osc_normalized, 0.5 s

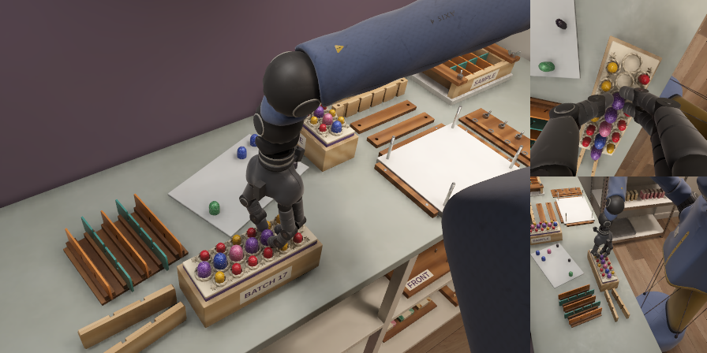R 585 79 124, 0 0 -100, -76 -65 0, 11, tips 0 -20 176, 15 10 176, -15 18 179. Camera -24 235 866, 70 -16 -69, -18 -98 4

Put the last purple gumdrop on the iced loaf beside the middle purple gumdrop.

[0.000, 0.000, 0.000, 0.000, 0.000, 0.000, 0.73, 0.000, -0.034, 0.002, 0.000, 0.055, 0.008, 0.000, 0.055, 0.008]
